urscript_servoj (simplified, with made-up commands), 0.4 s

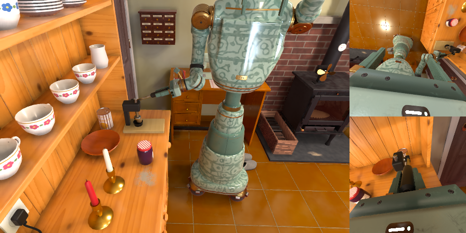R joints -16 2 -2 122 -34 -108 109, 280 -432 194, 16 -93 -33, -99 -16 -1, 27. L joints 136 -2 -104 59 -88 126 -165, 409 -30 609, 0 0 -100, 0 -100 0, 110. Torso joints 520. Camera 1191 -199 705, -81 -13 -58, -16 99 1
right: servoj([-0.2837, 0.0385, -0.0380, 2.1244, -0.5964, -1.8775, 1.9067])
right: rq_move(192)
left: servoj([2.3801, -0.0410, -1.8226, 1.0269, -1.5381, 2.2008, -2.8733])
left: rq_move(0)
set_torso([0.520])

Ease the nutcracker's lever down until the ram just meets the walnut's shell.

right: servoj([-0.2803, 0.0463, -0.0486, 2.0740, -0.6327, -1.8619, 1.9470])
right: rq_move(195)
left: servoj([2.3784, -0.0463, -1.8261, 1.0167, -1.5391, 2.2041, -2.8804])
